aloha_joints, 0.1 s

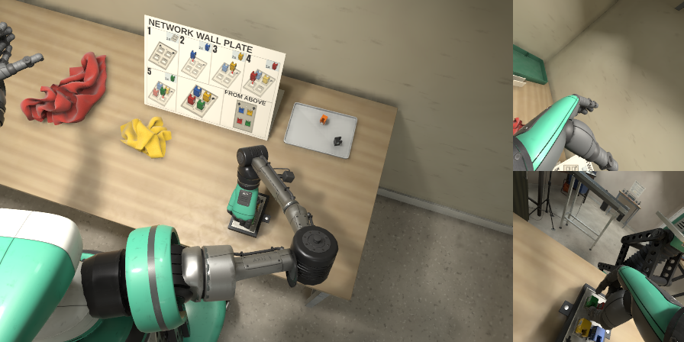R joints -13 78 -11 108 94 -98 -134, 218 -403 59, -4 -7 -100, -89 45 0, 15, tips 15 26 124, 15 68 126, 6 43 72, -10 40 65, -22 39 58. L joints 47 14 -29 129 1 -77 124, 517 25 550, 64 -77 4, -77 -64 8, 96, tips 15 12 123, 21 -106 124, 4 -106 125, -13 -107 122, -28 -104 102. Torso joints 330. Base. Camera -124 -365 1339, 35 -5 -93, -15 -99 0
[0.817, 0.251, -0.504, 2.256, 0.011, -1.343, 2.165, 1.00, 0.015, 0.012, 0.123, 0.021, -0.106, 0.124, 0.004, -0.106, 0.125, -0.013, -0.107, 0.122, -0.028, -0.104, 0.102, -0.226, 1.358, -0.191, 1.877, 1.633, -1.707, -2.336, 0.15, 0.015, 0.026, 0.124, 0.015, 0.068, 0.126, 0.006, 0.043, 0.072, -0.010, 0.040, 0.065, -0.022, 0.039, 0.058, 0.330, 0.000, 0.000, 0.000]

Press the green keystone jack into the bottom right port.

[0.816, 0.251, -0.504, 2.256, 0.012, -1.343, 2.165, 1.00, 0.015, 0.012, 0.123, 0.021, -0.106, 0.124, 0.004, -0.106, 0.125, -0.013, -0.107, 0.122, -0.028, -0.104, 0.102, -0.365, 1.510, -0.087, 1.944, 1.764, -1.624, -2.319, 0.15, 0.015, 0.026, 0.124, 0.015, 0.067, 0.125, 0.006, 0.044, 0.074, -0.010, 0.040, 0.066, -0.022, 0.040, 0.059, 0.330, 0.000, 0.000, 0.000]
